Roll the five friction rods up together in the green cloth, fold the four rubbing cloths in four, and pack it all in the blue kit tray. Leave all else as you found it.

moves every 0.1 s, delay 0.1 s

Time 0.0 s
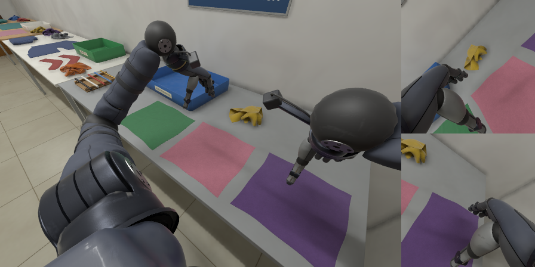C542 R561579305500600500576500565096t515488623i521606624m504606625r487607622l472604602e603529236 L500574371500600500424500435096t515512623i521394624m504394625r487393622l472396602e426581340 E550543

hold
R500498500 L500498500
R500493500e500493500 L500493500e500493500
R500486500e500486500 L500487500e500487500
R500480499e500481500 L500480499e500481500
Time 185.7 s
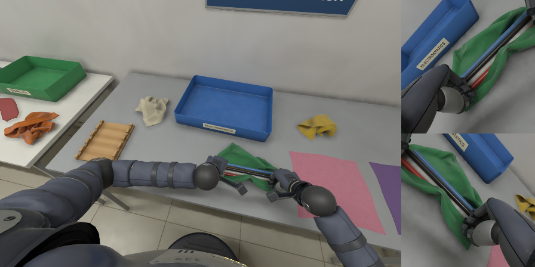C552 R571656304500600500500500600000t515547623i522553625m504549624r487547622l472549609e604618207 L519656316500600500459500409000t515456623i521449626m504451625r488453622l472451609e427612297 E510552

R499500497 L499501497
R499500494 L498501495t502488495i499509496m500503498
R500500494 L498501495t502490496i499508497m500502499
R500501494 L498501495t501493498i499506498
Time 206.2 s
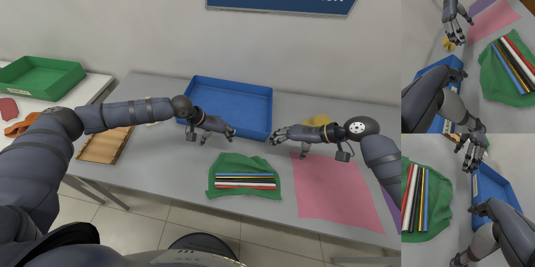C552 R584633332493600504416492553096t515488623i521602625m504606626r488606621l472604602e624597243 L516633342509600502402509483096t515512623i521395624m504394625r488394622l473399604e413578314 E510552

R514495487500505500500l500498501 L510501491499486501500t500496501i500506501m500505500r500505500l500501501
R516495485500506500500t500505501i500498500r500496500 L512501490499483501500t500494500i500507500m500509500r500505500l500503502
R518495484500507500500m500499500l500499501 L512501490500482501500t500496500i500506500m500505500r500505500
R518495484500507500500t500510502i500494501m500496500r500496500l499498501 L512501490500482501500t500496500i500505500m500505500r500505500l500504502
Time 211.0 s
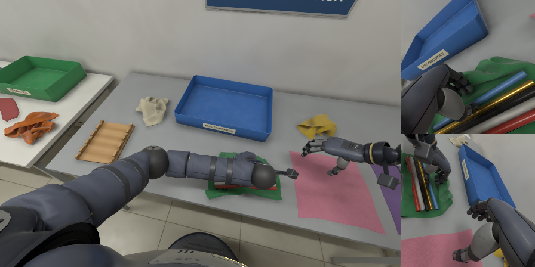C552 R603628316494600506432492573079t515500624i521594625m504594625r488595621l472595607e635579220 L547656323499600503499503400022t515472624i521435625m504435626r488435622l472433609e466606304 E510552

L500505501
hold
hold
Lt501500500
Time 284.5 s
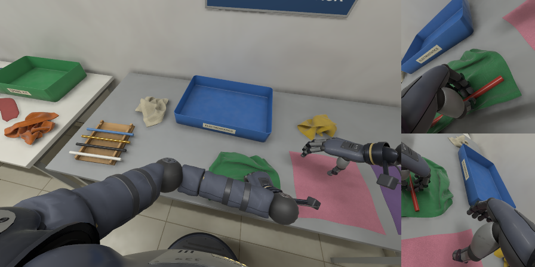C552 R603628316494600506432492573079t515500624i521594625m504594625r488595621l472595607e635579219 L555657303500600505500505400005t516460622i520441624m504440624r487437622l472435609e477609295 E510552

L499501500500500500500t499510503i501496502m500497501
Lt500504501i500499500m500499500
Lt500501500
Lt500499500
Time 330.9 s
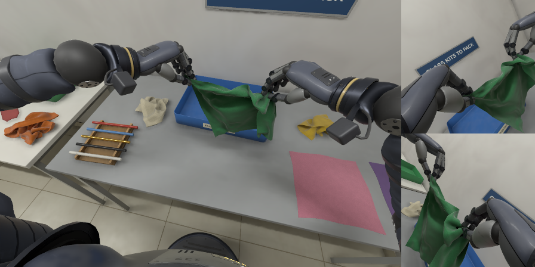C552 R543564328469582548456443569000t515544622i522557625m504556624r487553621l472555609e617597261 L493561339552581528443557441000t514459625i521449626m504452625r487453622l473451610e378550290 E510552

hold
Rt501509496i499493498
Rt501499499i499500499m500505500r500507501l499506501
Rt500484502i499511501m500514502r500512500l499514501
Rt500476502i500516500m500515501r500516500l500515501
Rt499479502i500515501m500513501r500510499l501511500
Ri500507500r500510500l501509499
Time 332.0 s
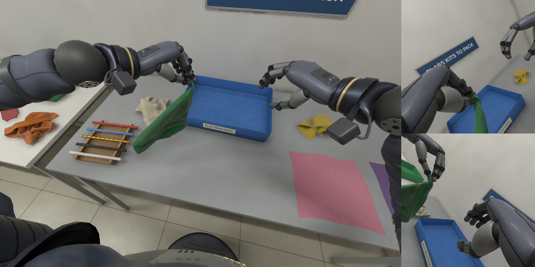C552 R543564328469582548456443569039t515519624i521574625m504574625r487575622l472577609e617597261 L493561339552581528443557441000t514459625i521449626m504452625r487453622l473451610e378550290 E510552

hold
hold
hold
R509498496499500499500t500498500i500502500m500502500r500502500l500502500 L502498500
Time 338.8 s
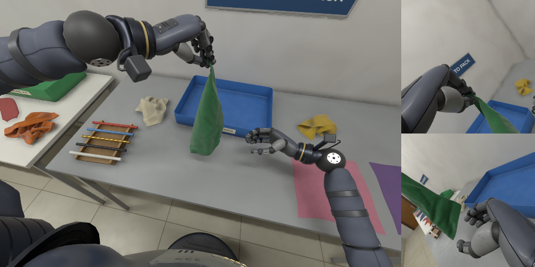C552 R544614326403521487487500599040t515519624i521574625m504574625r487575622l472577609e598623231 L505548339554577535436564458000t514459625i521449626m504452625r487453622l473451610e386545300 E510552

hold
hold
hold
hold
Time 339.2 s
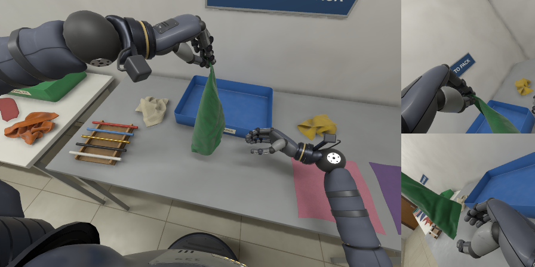C552 R544614326403521487487500599040t515519624i521574625m504574625r487575622l472577609e598623231 L505548339554577535436564458000t514459625i521449626m504452625r487453622l473451610e386545300 E510552

hold
hold
hold
hold
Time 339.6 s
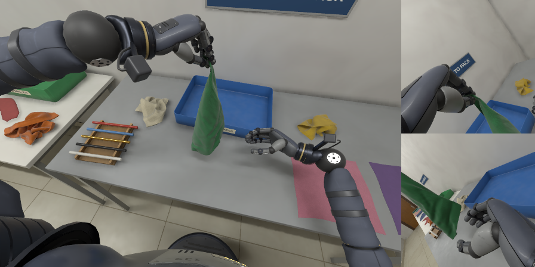C552 R544614326403521487487500599040t515519624i521574625m504574625r487575622l472577609e598623231 L505548339554577535436564458000t514459625i521449626m504452625r487453622l473451610e386545300 E510552

hold
hold
hold
hold
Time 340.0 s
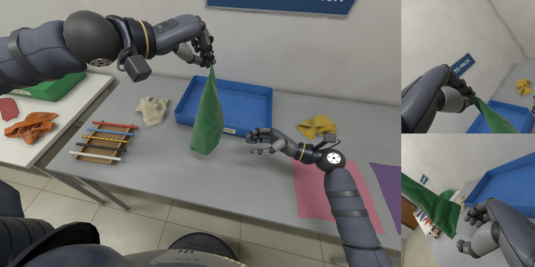C552 R544614326403521487487500599040t515519624i521574625m504574625r487575622l472577609e598623231 L505548339554577535436564458000t514459625i521449626m504452625r487453622l473451610e386545300 E510552

hold
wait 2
L500500499501504500500
L499501499500509501500
L498501499500513500500
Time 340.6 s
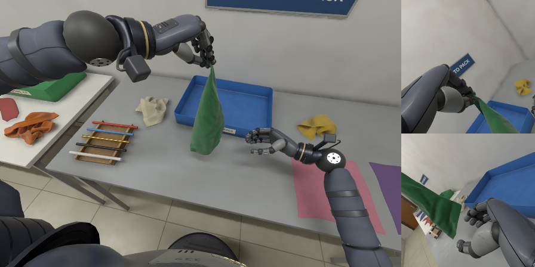C552 R544614326403521487487500599040t515519624i521574625m504574625r487575622l472577609e598623231 L505548339555577533434564461000t514459625i521449626m504452625r487453622l473451610e385545299 E510552

L498500498500515499500
L499499498500515499500
L499499499500515500500
L499500499500516500500
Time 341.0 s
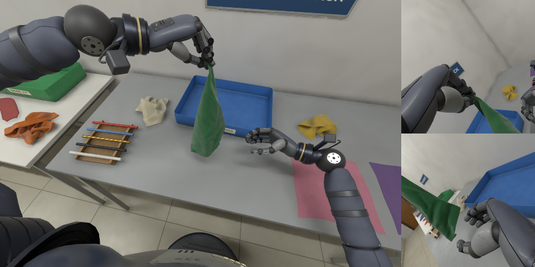C552 R544614326403521487487500599040t515519624i521574625m504574625r487575622l472577609e599623231 L504548338561577520427564476000t514459625i521449626m504452625r487453622l473451610e384546298 E510552

L499500498500517499500
L500500497500517499500
L500500498500516500500
L500500498500516500500e511511511
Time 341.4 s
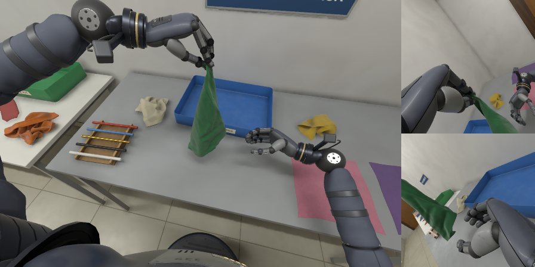C552 R544614326403521487487500599040t515519624i521574625m504574625r487575622l472577609e599623231 L504548336565576505424565494000t514459625i521449626m504452625r487453622l473451610e389554303 E510552

Re496502500 L500500498500516499500
L499499498500516499500
L499499498500516499500
L499500498500516500500
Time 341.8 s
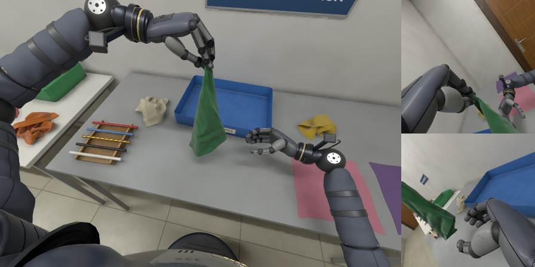C552 R544614326403521487487500599040t515519624i521574625m504574625r487575622l472577609e597624231 L504548335565575489425566512000t514459625i521449626m504452625r487453622l473451610e394558308 E510552

L500500499500516500500
L501500498500516500500e524512515
L501500498500515500500e525515514
L500501499500515500500e527513514
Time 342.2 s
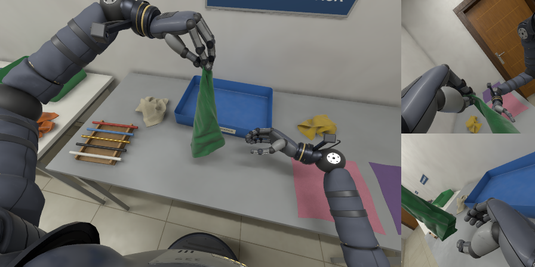C552 R544614326403521487487500599040t515519624i521574625m504574625r487575622l472577609e597624231 L504548334561575474431566529000t514459625i521449626m504452625r487453622l473451610e404563314 E510552

L500500499500516500500
L500500498500516500500e527505512
L501500498500515500500e528506511
L501500498500512500500
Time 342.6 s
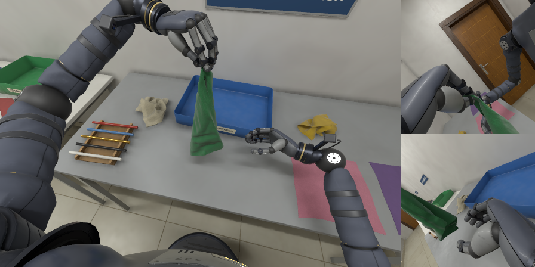C552 R544614326403521487487500599040t515519624i521574625m504574625r487575622l472577609e597624231 L503548333553575461440566545000t514459625i521449626m504452626r487453622l473451610e416566319 E510552

L500500499500508500500
hold
hold
hold
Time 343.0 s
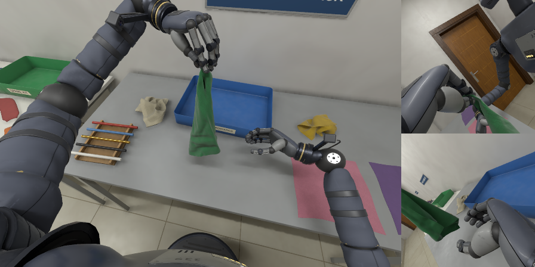C552 R544614326403521487487500599040t515519624i521574625m504574625r487575622l472577609e597624231 L503548332549575456445566550000t514459625i521449626m504452626r487453622l473451610e419566321 E510552

hold
hold
hold
hold
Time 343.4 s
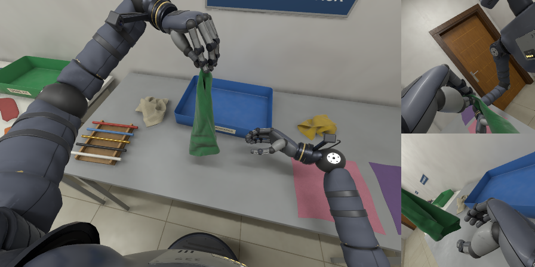C552 R544614326403521487487500599040t515519624i521574625m504574625r487575622l472577609e597624231 L503548332549575456444566550000t514459625i521449626m504452626r487453622l473451610e419566321 E510552

hold
hold
hold
hold
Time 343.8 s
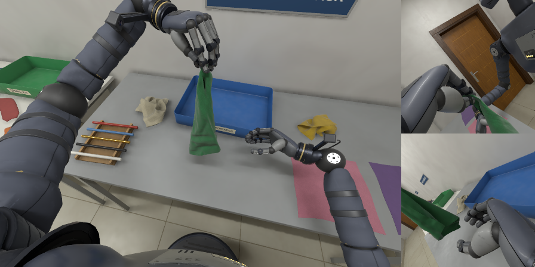C552 R544614326403521487487500599040t515519624i521574625m504574625r487575622l472577609e597624231 L503548332549575456444566550000t514459625i521449626m504452626r487453622l473451610e419566321 E510552

hold
hold
hold
hold
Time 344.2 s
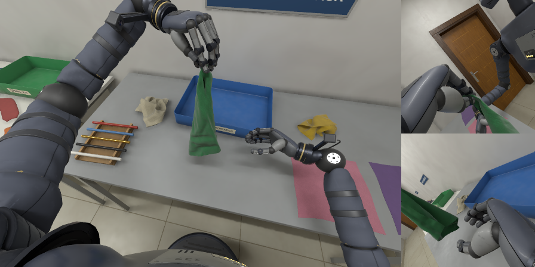C552 R544614326403521487487500599040t515519624i521574625m504574625r487575622l472577609e597624231 L503548332549575456444566550000t514459625i521449626m504452626r487453622l473451610e419566321 E510552

hold
hold
hold
hold
R497500502500496500500 L500500499501502500500
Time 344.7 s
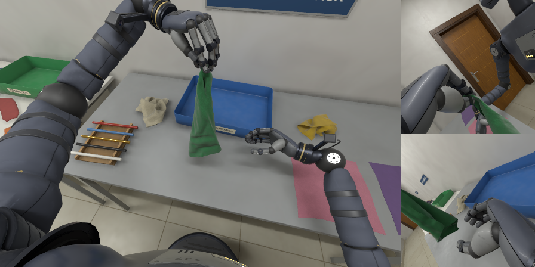C552 R544614326403521487487500599040t515519624i521574625m504574625r487575622l472577609e597624231 L503548332549575456444566550000t514459625i521449626m504452626r487453622l473451610e419566321 E510552

R495499503501493500500 L500500498501503499500
R492498505501490499500 L500500497502503499500
R490498506501488499500 L500500496502504499500
R490498506501487499500 L499499496503505499500
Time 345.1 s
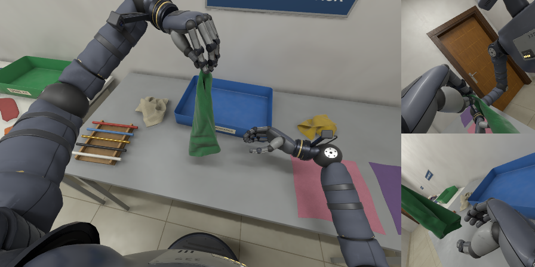C552 R541613327406522476475500597040t515519624i521574625m504574625r487575622l472577609e597623239 L503548331548575456447566554000t514459625i521449626m504452626r487453622l473451610e420566321 E510552

R489498506501486498500 L499499496503505499500
R489498506501486498500 L500500496502504499500
R489498506501487499500 L500500496502504499500
R489498506501487499500 L499500496502505499500
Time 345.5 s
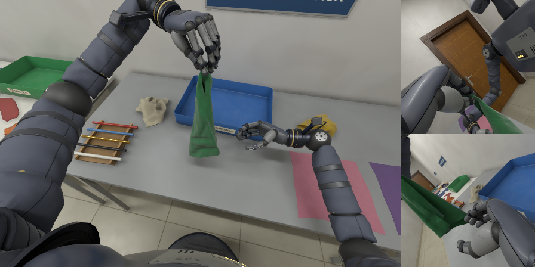C552 R537613329413524457456499590040t515519624i521574625m504574625r487575622l472577609e596620252 L503548330546576455452564559000t514459625i521449626m504452626r487453622l473451610e422566322 E510552

R489498506501487499500 L499499496503505499500
R489498506501487498500 L499499496503505498500
R489498506501487498500 L499500496502504499500
R489498506501487499500 L500500497502504499500
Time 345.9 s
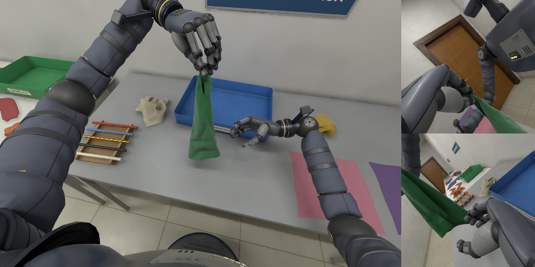C552 R532612331424526441439499579040t515519624i521574625m504574625r487575622l472577609e592616265 L502548328545577455458563565000t514459625i521449626m504452626r487453622l473451610e424565322 E510552

R488498506501487499500 L500500496503505499500
R488497506501487498500 L499499496503505499500
R489497505501487498500 L499499496502504499500
R488498505501487499500 L499500496502504499500
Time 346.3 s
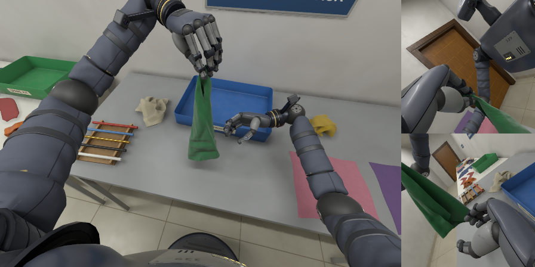C552 R528611333437529427424499565040t515519624i521574625m504574625r487575622l472577609e586610277 L502548326543578455463561571000t514459625i521449626m504452626r487453622l473451610e426565323 E510552

R488498505501487499500e488481525 L500500496502505499500
R491498504501490499500e493482520 L500500497502504499500
R495499503501494499500e497487513 L500500498
L500499498501501500500
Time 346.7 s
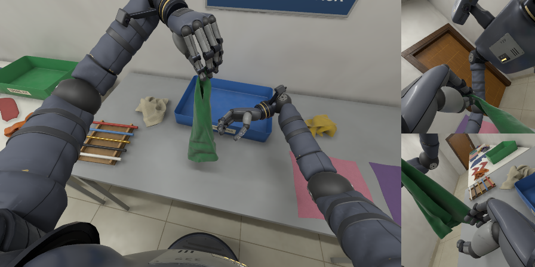C552 R524610334451530418414499551040t515519624i521574625m504574625r487575622l472577609e582603285 L502548325541579455468559574000t513459625i521449626m504452626r487453622l473451610e428565323 E510552

L500499499
R500500499500500500500
R500500500
hold
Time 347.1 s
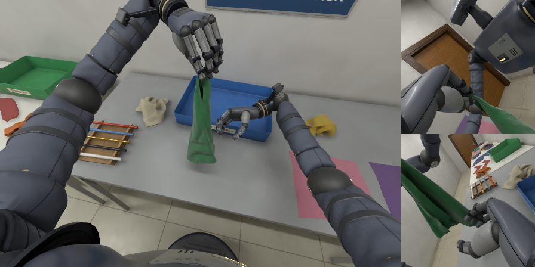C552 R524610335452530418414500550040t515519624i521574625m504574625r487575622l472577609e582602286 L502548325541579455468559575000t513459625i521449626m504452626r487453622l473451610e428564324 E510552

hold
hold
hold
hold
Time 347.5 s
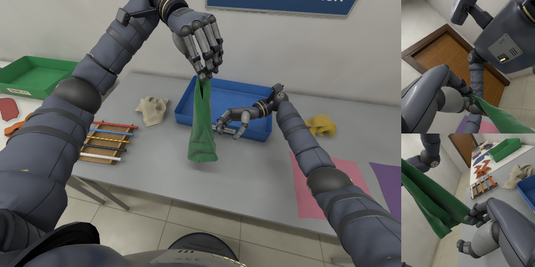C552 R524610335452530418414500550040t515519624i521574625m504574625r487575622l472577609e582602286 L502548325541579455468559575000t513459625i521449626m504452626r487453622l473451610e428564324 E510552

hold
hold
hold
hold
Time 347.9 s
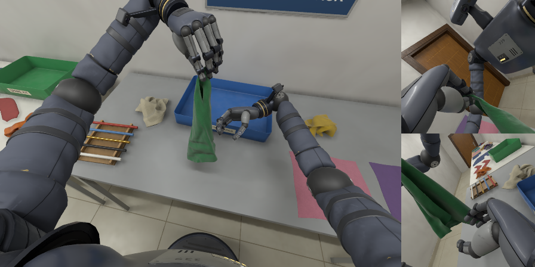C552 R524610335452530418414500550040t515519624i521574625m504574625r487575622l472577609e582602286 L502548325541579455468559575000t513459625i521449626m504452626r487453622l473451610e428564323 E510552

hold
hold
hold
hold
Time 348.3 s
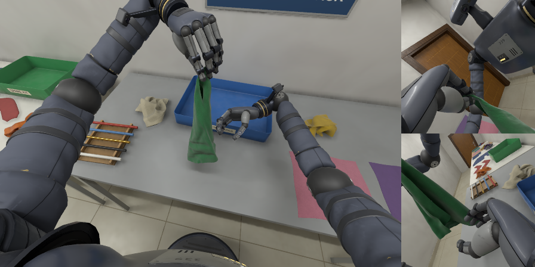C552 R524610335452530418414500550040t515519624i521574625m504574625r487575622l472577609e582602286 L502548325541579455468559575000t513459625i521449626m504452626r487453622l473451610e428564323 E510552

hold
hold
hold
hold
